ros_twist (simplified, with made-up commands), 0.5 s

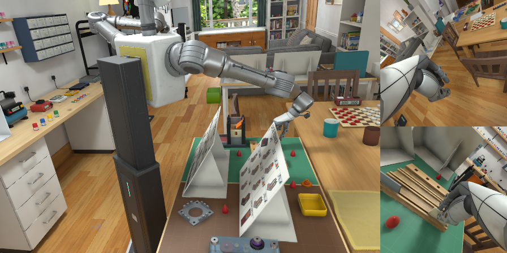R 592 -301 62, -6 6 -100, -71 70 8, 0, tips 17 42 134, 26 58 135, 6 56 136, -11 44 66. L 500 398 488, 0 0 -100, -100 10 0, 12, tips 16 -37 134, 26 -65 136, 7 -65 135, -11 -44 71. Base. Camera -609 -1050 769, 57 72 -40, 76 -65 -8

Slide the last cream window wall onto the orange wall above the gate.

right_twist: {linear: {x: 0.001, y: 0.001, z: 0.012}, angular: {x: 0.00, y: 0.00, z: 0.00}}
right_gripper: {position: 0.000}
right_thumb: {thumb_x: 0.000, thumb_y: 0.000, thumb_z: -0.002}
right_index: {index_x: 0.000, index_y: 0.000, index_z: 0.000}
right_middle: {middle_x: 0.000, middle_y: 0.000, middle_z: 0.000}
right_ring: {ring_x: 0.000, ring_y: 0.003, ring_z: -0.008}
left_twist: {linear: {x: 0.000, y: 0.000, z: 0.000}, angular: {x: 0.00, y: 0.00, z: 0.00}}
left_gripper: {position: 0.012}
left_thumb: {thumb_x: 0.000, thumb_y: 0.000, thumb_z: 0.000}
left_index: {index_x: 0.000, index_y: 0.000, index_z: 0.000}
left_middle: {middle_x: 0.000, middle_y: 0.000, middle_z: 0.000}
left_ring: {ring_x: 0.000, ring_y: 0.000, ring_z: 0.000}
cmd_vel: {linear: {x: 0.000, y: 0.000}, angular: {z: 0.000}}
